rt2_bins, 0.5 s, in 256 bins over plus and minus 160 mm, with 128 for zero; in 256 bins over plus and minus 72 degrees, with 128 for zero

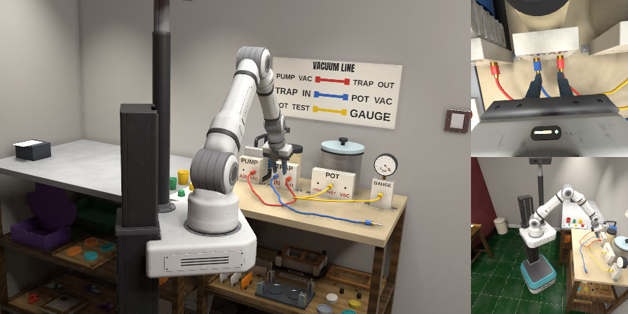R 424 545 95, 24 29 -93, 77 -63 0, 32. Base. Camera -163 -1274 636, 21 95 -25, 98 -20 4

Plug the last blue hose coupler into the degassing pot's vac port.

0 172 42 141 128 128 95 174 128 128 128
